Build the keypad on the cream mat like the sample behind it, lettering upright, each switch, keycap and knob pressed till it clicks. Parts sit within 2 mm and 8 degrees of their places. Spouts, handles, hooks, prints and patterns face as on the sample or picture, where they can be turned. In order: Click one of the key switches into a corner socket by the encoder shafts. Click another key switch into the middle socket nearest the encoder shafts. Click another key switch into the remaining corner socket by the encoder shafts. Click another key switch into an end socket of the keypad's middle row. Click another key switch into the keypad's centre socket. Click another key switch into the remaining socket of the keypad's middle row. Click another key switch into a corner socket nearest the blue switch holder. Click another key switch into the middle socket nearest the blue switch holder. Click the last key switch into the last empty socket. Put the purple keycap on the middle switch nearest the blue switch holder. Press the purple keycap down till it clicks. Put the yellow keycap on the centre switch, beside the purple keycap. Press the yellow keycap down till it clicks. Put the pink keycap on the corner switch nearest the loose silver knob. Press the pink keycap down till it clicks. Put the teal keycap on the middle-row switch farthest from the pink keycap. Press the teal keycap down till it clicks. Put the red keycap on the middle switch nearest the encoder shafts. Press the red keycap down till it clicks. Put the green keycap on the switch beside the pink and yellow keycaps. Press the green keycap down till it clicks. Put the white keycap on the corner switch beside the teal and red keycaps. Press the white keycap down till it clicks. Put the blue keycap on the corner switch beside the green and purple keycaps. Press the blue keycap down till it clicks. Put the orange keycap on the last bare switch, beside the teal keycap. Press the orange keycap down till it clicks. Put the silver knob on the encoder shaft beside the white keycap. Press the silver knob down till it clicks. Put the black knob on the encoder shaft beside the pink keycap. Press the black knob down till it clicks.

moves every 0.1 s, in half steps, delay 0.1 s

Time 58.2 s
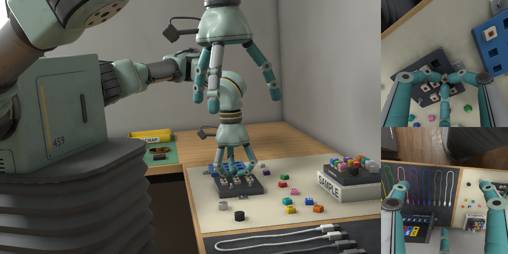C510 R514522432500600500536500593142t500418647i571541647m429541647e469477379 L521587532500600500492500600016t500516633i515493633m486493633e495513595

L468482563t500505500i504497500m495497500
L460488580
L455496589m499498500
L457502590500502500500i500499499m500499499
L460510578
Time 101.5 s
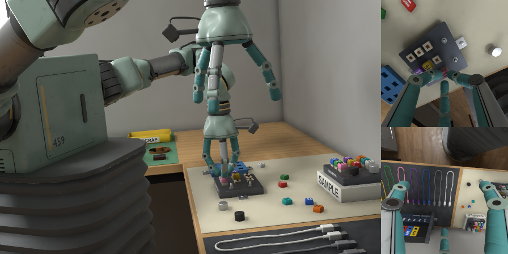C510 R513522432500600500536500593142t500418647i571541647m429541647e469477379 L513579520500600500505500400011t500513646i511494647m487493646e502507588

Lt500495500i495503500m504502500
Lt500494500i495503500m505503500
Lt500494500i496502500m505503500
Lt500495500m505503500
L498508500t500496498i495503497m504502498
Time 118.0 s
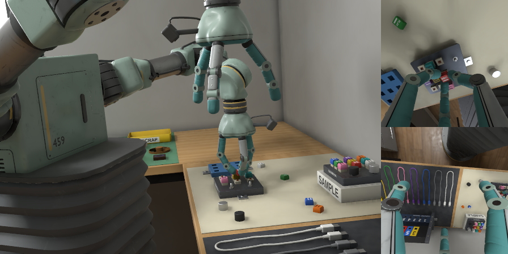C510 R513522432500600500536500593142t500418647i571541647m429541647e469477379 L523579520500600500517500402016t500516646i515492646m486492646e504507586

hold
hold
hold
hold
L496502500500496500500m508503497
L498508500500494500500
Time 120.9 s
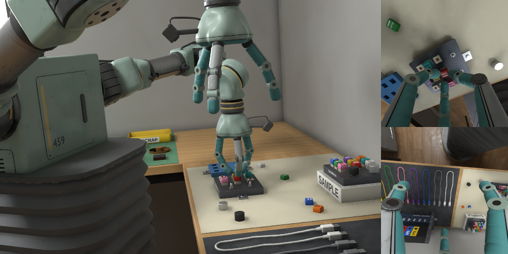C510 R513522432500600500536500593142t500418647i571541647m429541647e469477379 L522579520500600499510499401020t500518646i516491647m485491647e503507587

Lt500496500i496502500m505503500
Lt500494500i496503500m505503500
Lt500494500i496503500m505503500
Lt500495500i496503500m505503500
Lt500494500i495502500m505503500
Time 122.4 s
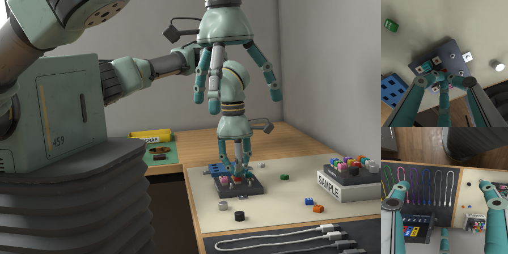C510 R514522432500600500536500593142t500418647i571541647m429541647e469477379 L522580520500600500510500401000t500506646i506498646m497497646e504506586

Li457523445m542525443
L496494498
L500494498500498500500i457523446m542525444
L515490506500494500500t500472476i466518464m533520462
L535486514500486500500t500496493i490504490m509506489
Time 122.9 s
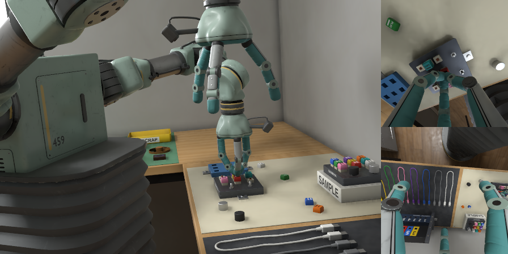C510 R513522432500600500536500593142t500418647i571541647m429541647e469477379 L522580521500600500511500401000t500505646i506498646m497497646e503506587

L563486526500478498500t500515500i512492500m486493500
L584490536500472498500t500517501i515491502m483491502
L600500542500468500500t500514502m485492503
L603514545500466500500i508495502
L601526544500466500500m497498500
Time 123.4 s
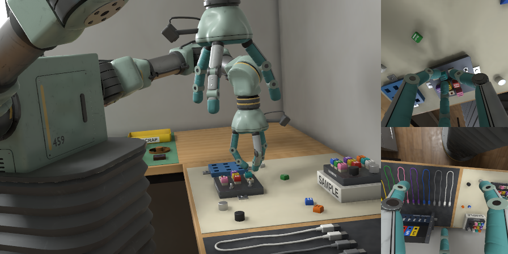C510 R513522432500600500536500593142t500418647i571541647m429541647e469477379 L537579527500600500528500404027t500523646i519490646m481490647e503507587

L594534541500466498500
L577534533500470498500
L555530525500476498500t500499500i499500500m501500500
L533520514500484498500
hold
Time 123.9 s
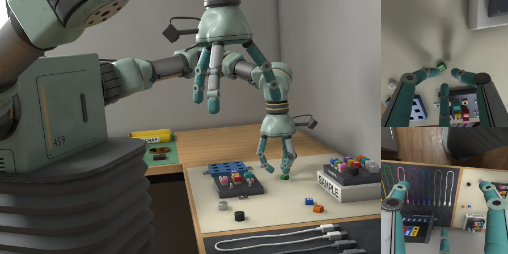C510 R513522432500600500536500593142t500418647i571541647m429541647e469477379 L554585534499600500547500412030t500523646i520489647m480489646e507510584

hold
hold
hold
L496508500
L496516500e505502495
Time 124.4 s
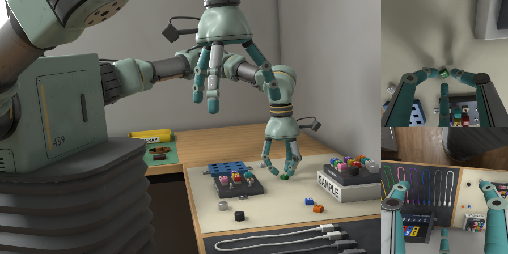C510 R513522432500600500536500593142t500418647i571541647m429541647e469477379 L555586535500600500549500413029t500522646i520489647m481489646e507510584

L496516500502502500500
L496508500
hold
hold
hold
Lt500496500i496502500m503502500
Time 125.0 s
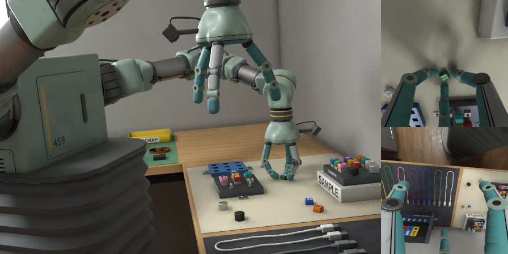C510 R513522432500600500536500593142t500418647i571541647m429541647e469477379 L555589535500600501549501413029t500522646i519489647m481489646e507510583

Lm504502500
Lt500496500i496502500m504502500
Lt500496500i495503500m504502500
Lt500496500m504502500
Lt500496500i495503500m504502500
Lt500498499i496502498m503502498
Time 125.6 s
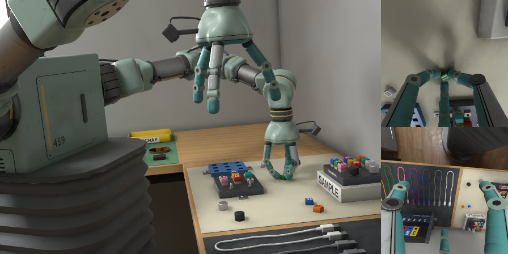C510 R513522432500600500536500593142t500418647i571541647m429541647e469477379 L555589535500600501549501413018t500517647i515492647m485491647e507510583

Lt500495497i492504495m507504496
Lt500494496i491505494m508505495
L498490500t500494497
L496482498500496500500t500496498i494504497m507503497
L488474497500482500500t500497499i496503498m505502498
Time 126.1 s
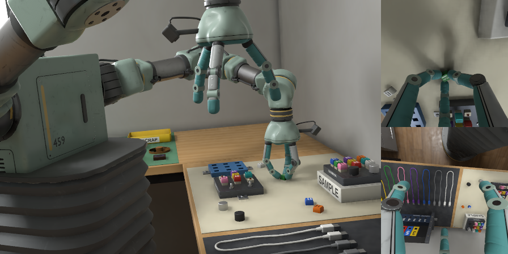C510 R513522432500600500536500593142t500418647i571541647m429541647e469477379 L555588535500600501549501413016t500516646i513492646m486492646e507510583

L479472493500466500500
L467472492500442498500
L457472491500424498500i495502498
L451472488500412500500
L449474488500408500500
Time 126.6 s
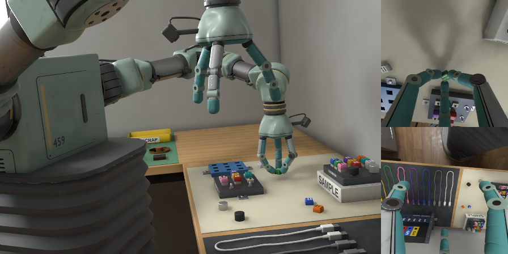C510 R513522432500600500536500593142t500418647i571541647m429541647e469477379 L550584534500600501575500433016t500517646i514493646m486492646e505509585

L447474488500406500500t500495498i494503497m507503497
L447476488500404500500i493504496m508504496
L445476487500404500500t500494497i492504496e486502514
L445478487500404500500e489498511
L445478487500406500500
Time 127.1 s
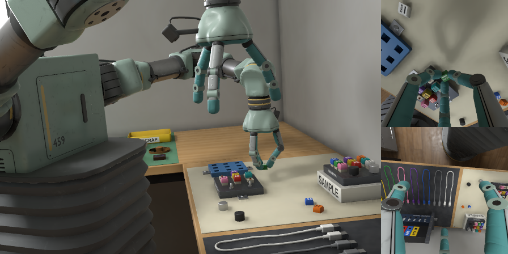C510 R513522432500600500536500593142t500418647i571541647m429541647e469477379 L538579531500600500600500500015t500516646i513492646m486492646e501510590

L445482487500404500500t500495498
L445488487500404500500
L445494487500404500500
L443498487500406500500
L443498487500406500500
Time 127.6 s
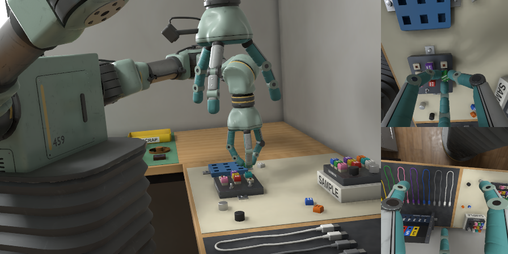C510 R513522432500600500536500593142t500418647i571541647m429541647e469477379 L527577529500600500578500562016t500516646i513492646m486492646e498512592

L443500487500406500500
L443500485500404500500
L445504485500404500500e500508502
L449508488500406500500e500506502
L459510491500418500500e500504502
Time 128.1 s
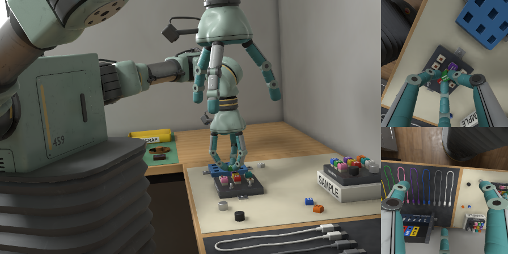C510 R513522432500600500536500593142t500418647i571541647m429541647e469477379 L517578526500600501529499596016t500516646i513492646m486492646e498513593

L469510492500434500500
L480506496500458500500
Lt500496498i495504497m507503496
Li496503498m506502497
Lt500497499
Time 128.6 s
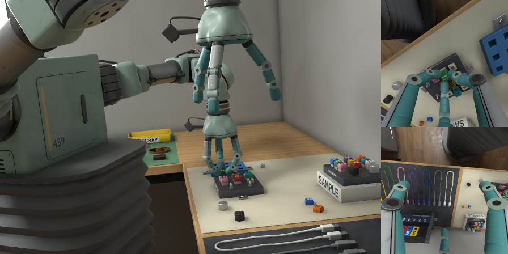C510 R513522432500600500536500593142t500418647i571541647m429541647e469477379 L513580525500600501493499600016t500516646i514493646m486492646e497514593

Lm505503498
hold
L498500498
L498504496498502500500
L499510494
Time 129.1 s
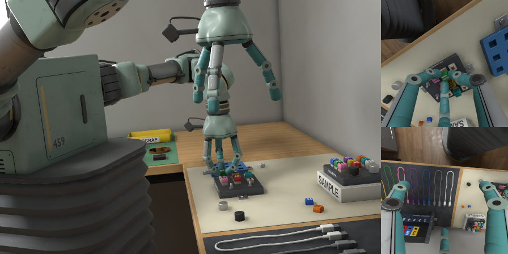C510 R513522432500600500536500593142t500418647i571541647m429541647e469477379 L513580525500600501493499600016t500516646i514493646m486492646e497514593

L497512496
L496512498
hold
hold
hold
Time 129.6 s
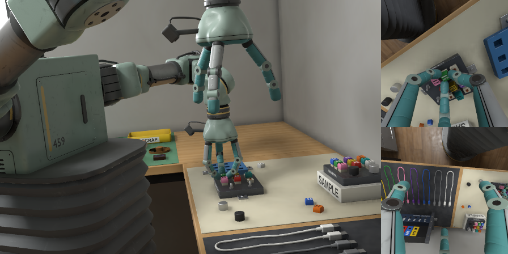C510 R513522432500600500536500593142t500418647i571541647m429541647e469477379 L513583525500600500494500600016t500516646i514493646m486492646e498515593

L498496498i496501498m504502498
Lt500499500i499500500m501501500
Lt500501500i501500500m499500500
L498494500t500502500i502499500m498499500
L498484500t500503500i503498500m497498500
L496476500t500504500i503498500m497498500
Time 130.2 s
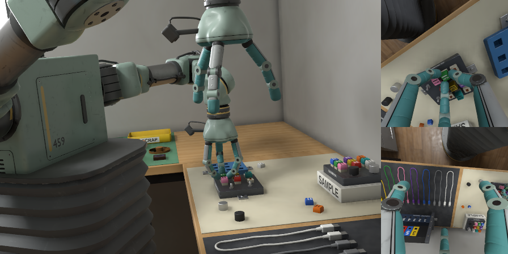C510 R513522432500600500536500593142t500418647i571541647m429541647e469477379 L513582525500600500494500600019t500518646i515492646m484491646e498515593

L496476500t500503500i503498500
Li502498500
Lm499499500
L498496500
hold
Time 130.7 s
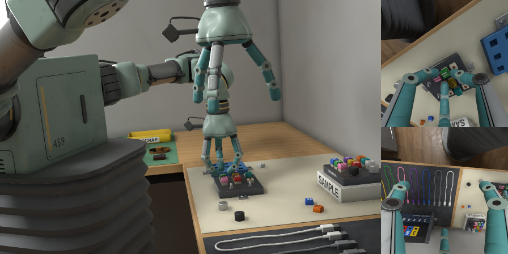C510 R513522432500600500536500593142t500418647i571541647m429541647e469477379 L513579525500600500494500600027t500521647i519489646m481489647e497514593

hold
Lt500495500i496502500m504502500
hold
Lt500495500i496502500m504502500
Lt500495500i496502500m505503500
Lt500495500i496502500
Lt500495500i496503500m505503500
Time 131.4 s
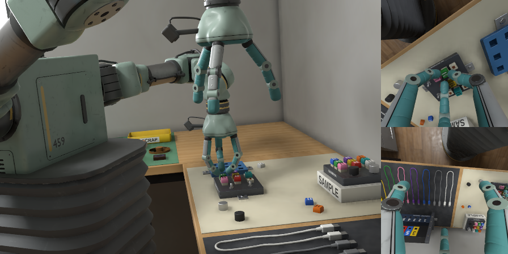C510 R513522432500600500536500593142t500418647i571541647m429541647e469477379 L513579525500600500494500600017t500515647i515491647m486492647e497514593

Lt500495500i496503500m505503500
Lt500495500i496503500m505503500
Lt500495500i495502500m505503500
Lt500495500i495502500m505503500
L498508500i495503500
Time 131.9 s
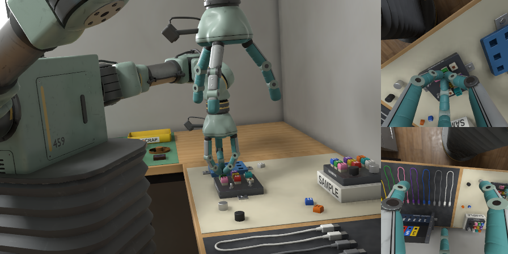C510 R513522432500600500536500593142t500418647i571541647m429541647e469477379 L513579525500600500494500600001t500507647i508495647m493496647e497514593

L498526500t500496498i496503498m505503497
L498532500t500494497i494504496m507505496
L498532500502500500500t500479487i475514481m525515480
L498520500t500466474i461522460m539523459
L498502500t500460463i457525443m544526442
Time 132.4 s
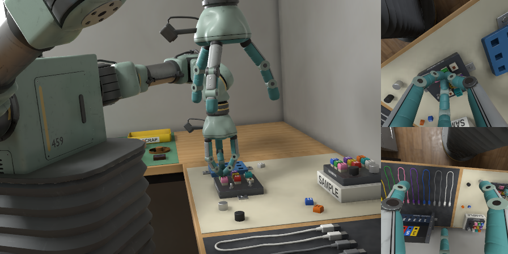C510 R513521432500600500536500593142t500418647i571541647m429541647e469477379 L513580525501600500494500600000t500506647i506496646m494497647e497515593

L498492500t500461464i458525444m544525443
Lt500461465i458525445m543525444
hold
L494492499
hold
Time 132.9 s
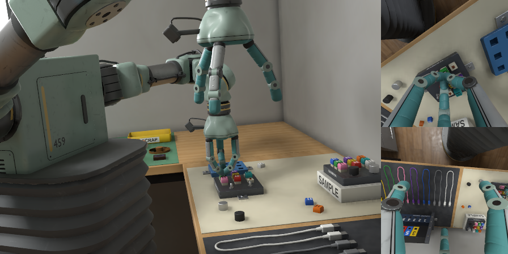C510 R514522432500600500536500593142t500418647i571541647m429541647e469477379 L513580525500600500494500600000t500505646i505497646m496497646e498515593

hold
L510492515500514500500t500462466i458524446m542525445
L526488537500530500500t500472477i467520464m534520463
L545490564500550500500t500497494i491505490m509506490
L558494586500564500500t500517500i513493500m487493500
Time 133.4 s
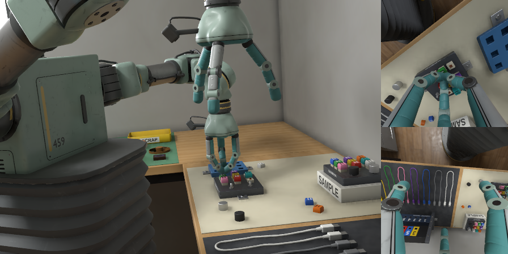C510 R513522432500600500536500593142t500418647i571541647m429541647e469477379 L515579528500600500503500600000t500505645i505497646m495497646e494515596

L570502601500574500500t500518501i515490501m485490501
L576510608500580500500
L577514610500582498500i508495502m492495502
L578518608502582498500
L574520606502582498500
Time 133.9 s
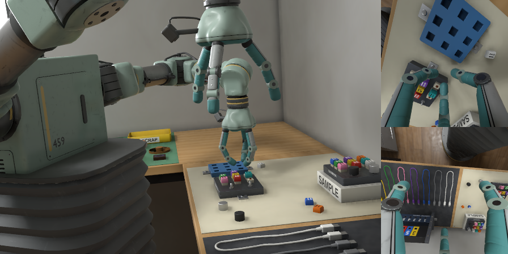C510 R513522432500600500536500593142t500418647i571541647m429541647e469477379 L530581549500600499552501585030t500523646i520488646m481488647e484517603

L569522599502580498500
L556522583500570498500t500499500
L543520564500556498500i499501500m500501500
L526514537500536498500
hold
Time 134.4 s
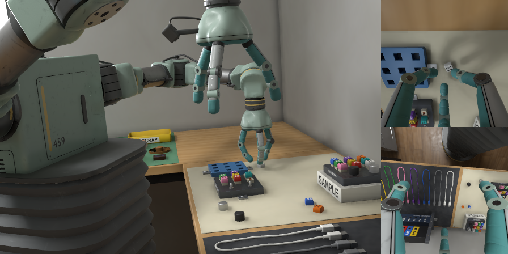C510 R513522432500600500536500593142t500418647i571541647m429541647e469477379 L543585565500600500585500553030t500523646i520488647m480488647e483518603

L502500504
hold
hold
hold
hold
L496508498e509496495
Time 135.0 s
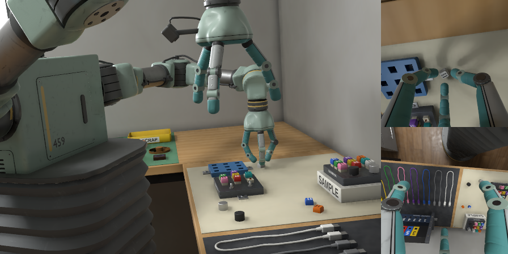C510 R513522432500600500536500593142t500418647i571541647m429541647e469477379 L544586568500600500589500546029t500523646i519489646m480489647e483518603

L494516497502502500500e509496495
L492516497e509498495
L494510497e506500497
L496502498500500500500e504500497
Le504500497
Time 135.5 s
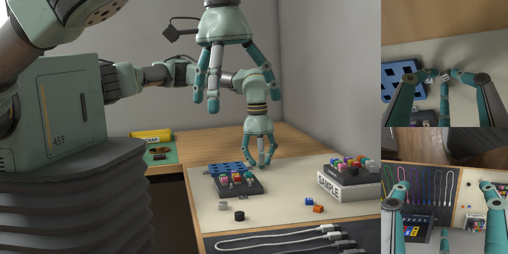C510 R513522432500600500536500593142t500418647i571541647m429541647e469477379 L544589567500600501589500545029t500523646i519489646m480489647e484518603

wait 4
L498494500
hold
hold
hold
Lt500497500i497502500m504502500
Lt500496500i496503500
Lm505503500
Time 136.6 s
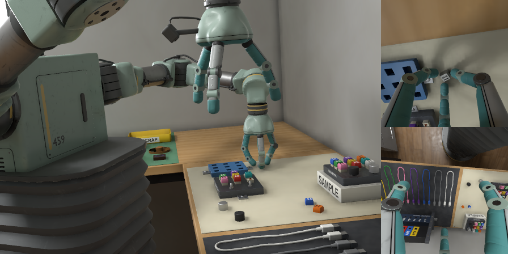C510 R513522432500600500536500593142t500418647i571541647m429541647e469477379 L544589568500600500589500545028t500522646i519489647m481489647e484518603

Lt500496501i496503500m505503500
Lt500496501i496502500m505503500
Lt500496500i495502500m505503500
Lt500498499i497501499m503502499
Lt500495497i493504496m507504496
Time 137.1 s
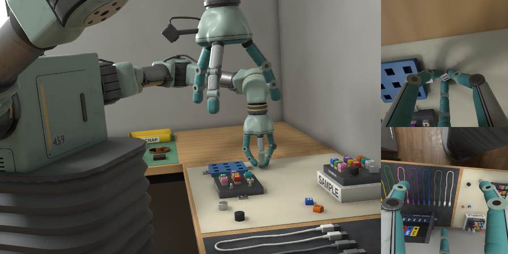C510 R513522432500600500536500593142t500418647i571541647m429541647e469477379 L544589568500600500589500545017t500517647i515492647m486492648e484518603

Lt500493496i491505494m510505494
L498490498
L497482496500502500500i492504496
L494474483500516500500m508505495
L488472466500536500500
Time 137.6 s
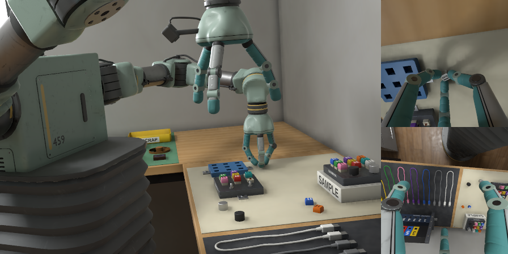C510 R513522432500600500536500593142t500418647i571541647m429541647e469477379 L544588567500600500589500545015t500516646i514493646m487493647e484517603

L482470446500560500500t500495498
L478472431500580500500
L475472420500590500500
Re503504504 L476474419500596500500e533482478
L474476416500596500500
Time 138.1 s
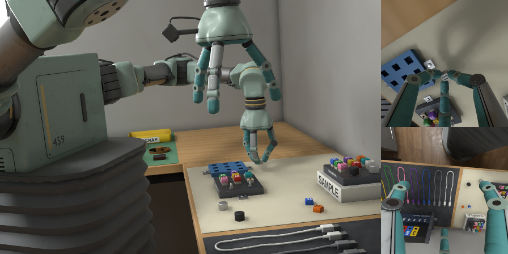C510 R513522432500600500536500593142t500418647i571541647m429541647e469477379 L540583555500600501600500499015t500516646i514493646m487493646e488516601

L474476416500598500500
L474478416500598502500
L474480418500598502500
L474482416500598500500m508504496
L474484416498596500500
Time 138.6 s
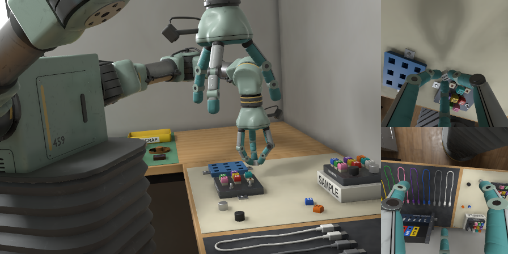C510 R513522432500600500536500593142t500418647i571541647m429541647e469478379 L536579540500600501581501441015t500516646i514493646m487493646e494512596

L474490418498596500500e548476453
L475498424500594502500
L479504437500584500500
L484506452500568500500
L487506470500542500500
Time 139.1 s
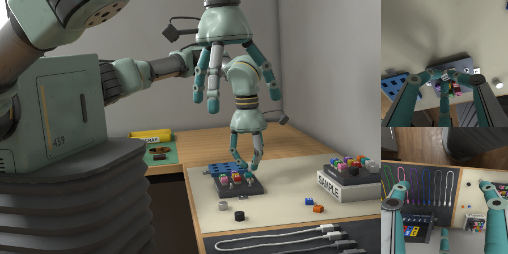C510 R513522432500600500536500593142t500418647i571541647m429541647e469477379 L531578524500600501526501404015t500516646i514493646m487493646e503508588

hold
hold
L498498498498502500500
hold
hold
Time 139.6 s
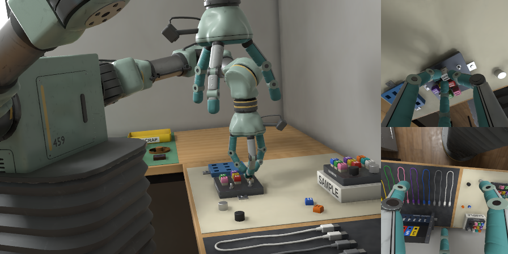C510 R513522432500600500536500593142t500418647i571541647m429541647e469477379 L530579521500600500508500400015t500516646i514493646m487493646e505508585

L498496500
L498500502
L496508503500504500500
L496514503
L496516502
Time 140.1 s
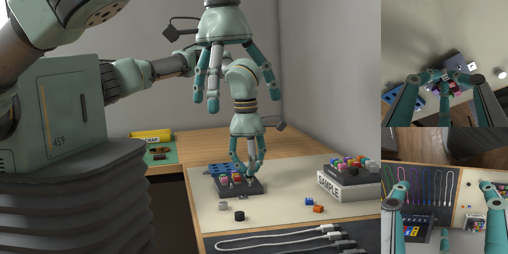C510 R513522432500600500536500593142t500418647i571541647m429541647e469477379 L530580521500600500507500400015t500516646i514493646m487493646e505508586

L496512502
L496508500
hold
hold
hold
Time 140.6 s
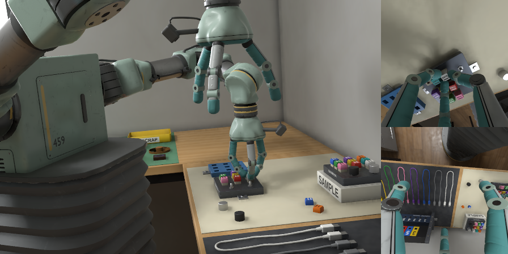C510 R513522432500600500536500593142t500418647i571541647m429541647e469477379 L530582521500600500506500400015t500516646i514493646m487493646e505509586

L498496500t500497499i496502498m504502498
Lt500501500i499500500m500501500
L498494500t500502500i501499500m499499500
Lt500503500i502499500m498499500
L498484498t500503500i503498500m497498500
L498476496t500503500i503498500
L498476496i503498500m497498500
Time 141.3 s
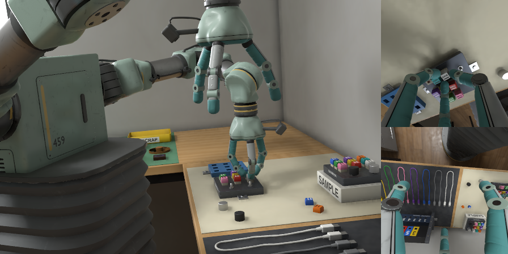C510 R513522432500600500536500593142t500418647i571541647m429541647e469477379 L530581521500600500506500400023t500520647i517491647m484491647e505509586

hold
Lm498498500
hold
hold
Lt500495500i496502500m504503500
hold
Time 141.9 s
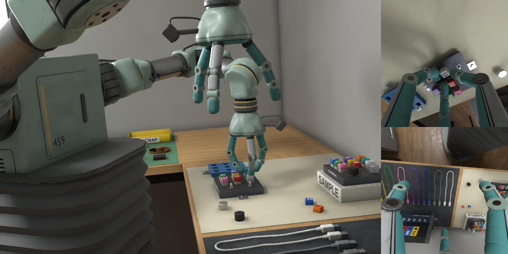C510 R513522432500600500536500593142t500418647i571541647m429541647e469477379 L530579521500600500506500400027t500521646i519490647m481489647e505508586

Lt500495500i496502500m505503500
Lt500495500i496502500m505503500
L498496500t500495500i496502500m505502500
Lt500495500i496502500m505503500
Lt500495500i495503500m505503500
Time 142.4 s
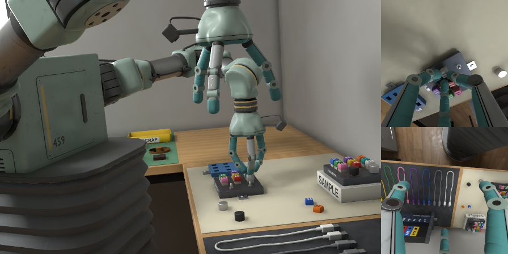C510 R513522432500600500536500593142t500418647i571541647m429541647e469477379 L530579521500600500506500400011t500513647i513493647m488493647e505508586

Lt500495500i495503500m505503500
Lt500495500i495503500m505503500
Lt500495500i495503500m505503500
L498508498t500499499i498501499m502501498
L498526498t500495498i494503497m507504496
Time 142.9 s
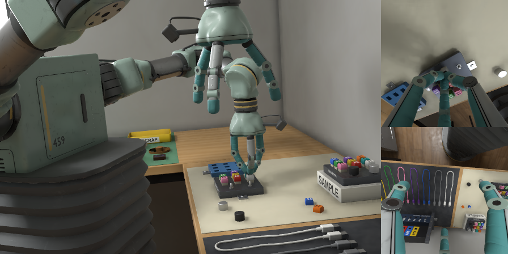C510 R513522432500600500536500593142t500418647i571541647m429541647e469477379 L530579521500600500506500400000t500507648i508496648m493496648e505508586

L498532500t500494497i493504496m507504496
L496528500t500494498
L496516502i494503498
L498500502t500488494i486508492m515509492
L498492502t500473481i468518472m532519472
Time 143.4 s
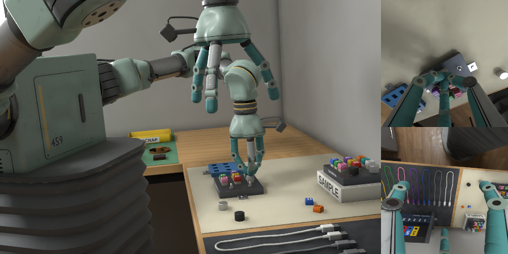C510 R513522432500600500536500593142t500418647i571541647m429541647e469478379 L530580521501600500506500400000t500507647i507496647m494497647e505509585

L496492500t500461466i458524448m543525447
L496492500t500460463i457524444m544525442
L494492499t500461464i458524445m543525443
hold
hold
